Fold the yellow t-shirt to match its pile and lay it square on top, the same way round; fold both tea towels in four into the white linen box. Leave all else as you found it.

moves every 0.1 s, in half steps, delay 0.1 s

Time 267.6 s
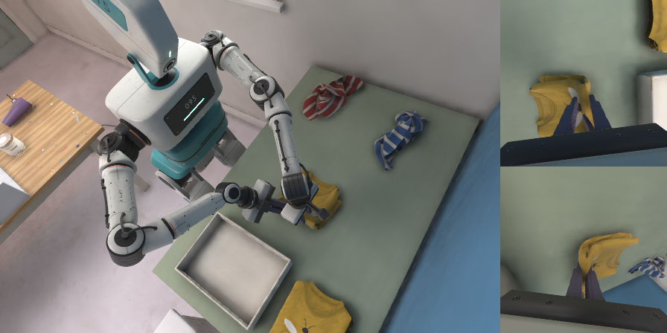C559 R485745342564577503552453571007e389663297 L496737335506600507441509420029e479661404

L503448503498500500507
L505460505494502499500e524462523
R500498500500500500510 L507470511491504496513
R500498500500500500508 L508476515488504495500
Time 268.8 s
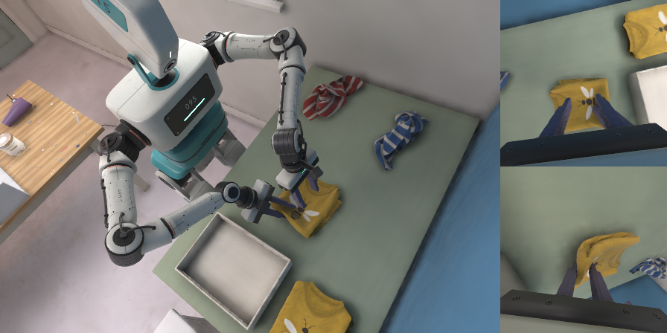C559 R484745340563578501554456572028e388661296 L501719342517597484435499424066e498644428

R479498472495500503500 L510492508494502493506
R478498470495500503500e481482496 L510494508494504493500
R478498468495500505503 L510494508492504494506
R477496473493500506500 L512494507492504494500
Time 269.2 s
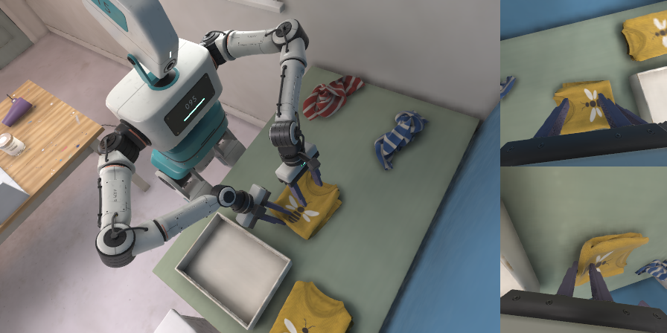C559 R479744333561579497555461574028e383657295 L503718344522595478433498426078e500642433

R479496474493500504504 L512496505492504492507
R482494476495500505500 L512500507492504492500
R483488479496500509500 L512500507492504492507
R484476485494500510500 L512500505491504490500e505488519
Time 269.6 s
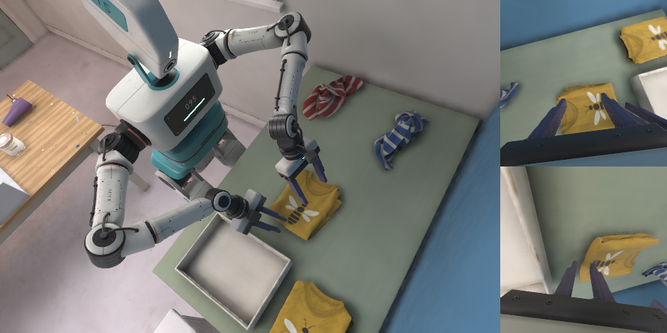C559 R475743328557582494556466576032e379654295 L506717346527592471430498428092e502641438

R485464487494498510505 L510500506491504490507
R485450489495498512500 L510500506491504490500
R484440492495500512500 L512500505491506490508
R484430494493500512500 L512500505491506490500
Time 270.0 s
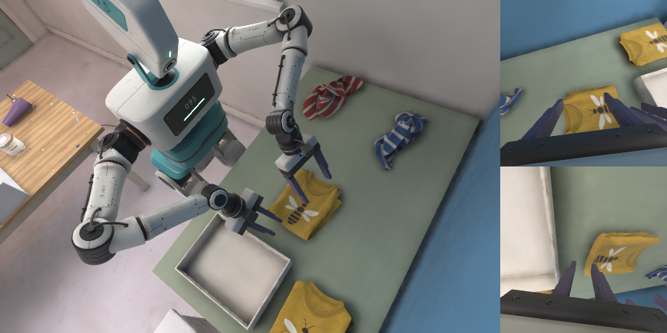C559 R471733325551586491558474578037e377645296 L508717347533587464428499431107e503639443

R484428494495498512503 L509500504489504490503
R487440497496498509500e489460513 L507500504492504492500
R491456498498500507500 L505500503495504495500
R496476499
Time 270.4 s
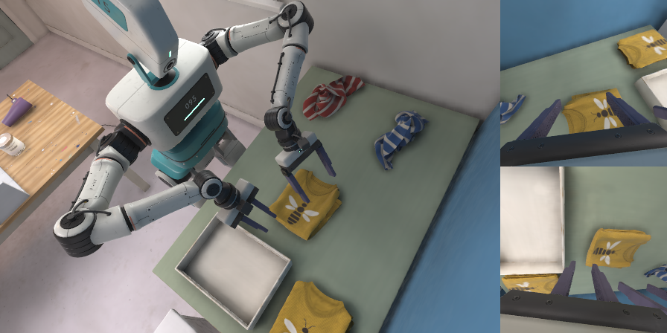C559 R468719324544589488558481579040e374637299 L510717348537582457425499434110e505640446

L502500500500500498500
hold
hold
L497514495498498499500
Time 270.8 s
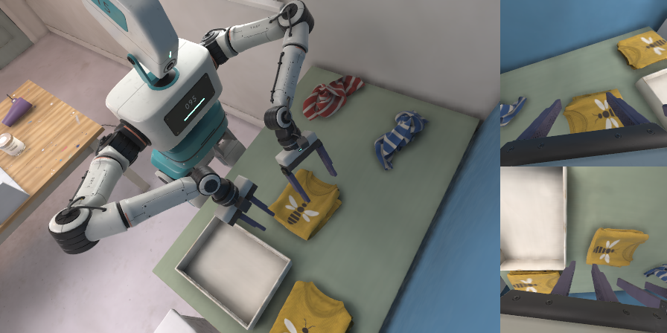C559 R468717324544589488559482579040e374636299 L511717348538582456425500434110e505640446

L493530487495498495495
L489544480492498494500
L489552478490498492492
L489556480489498490500
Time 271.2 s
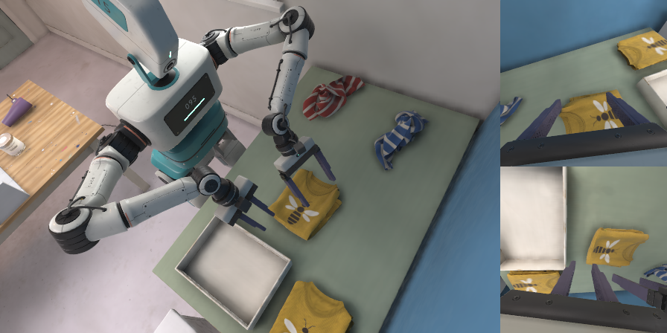C559 R468717324544589488559482579040e374636299 L509724345542578454426500433102e505645441

L491552481489498488500
L493550487490498492500e495536470
L494546491493498496500
L497544495497498497500
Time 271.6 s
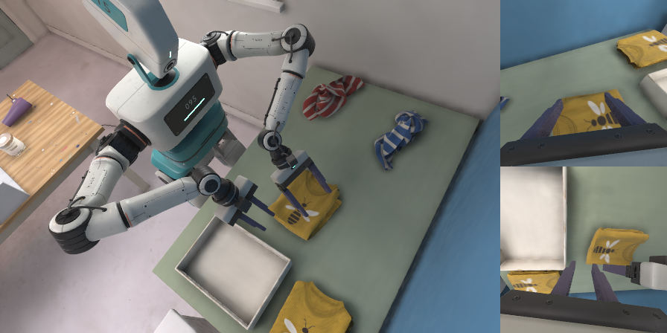C559 R468717324544589488559482579040e374636299 L507736341548572449427500432102e504653435

L497540495500500498497
L497534497
L498528499500500500497
L498522500500500500497
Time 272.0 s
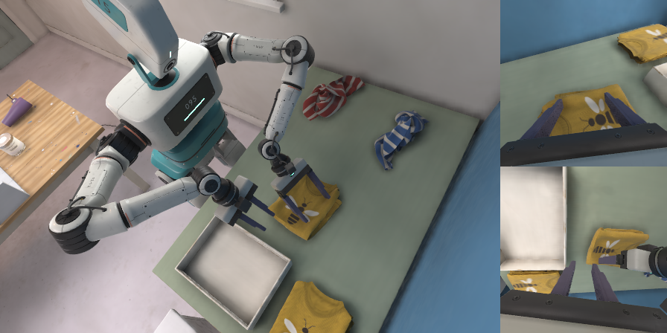C559 R468717324544589488559482579040e374636299 L507745340549571449427500431102e504659432

L500518500
L502512500
L500506502
L500504502
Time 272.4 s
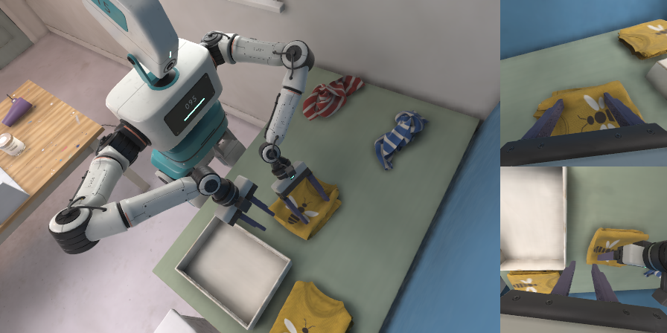C559 R468717324544589488559482579040e374636299 L506748340549570448427500431099e504661432

hold
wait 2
L502504500
L505506497
L507506496
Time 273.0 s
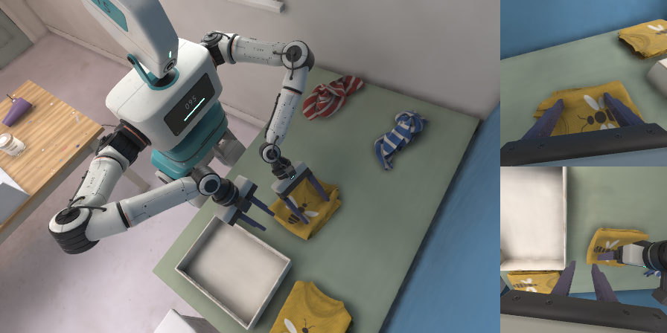C559 R468717324544589488559482579040e374636299 L507748340549570448427500431099e504661432

L509504494
L513504493
L516504490
L520504487
